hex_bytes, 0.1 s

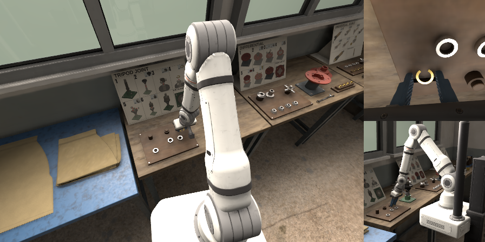R 1 727 559, -14 93 33, -92 0 -39, 36. Camera 1575, 0 76 64, 100 0 0

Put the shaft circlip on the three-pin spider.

8037FE807800800800ABA
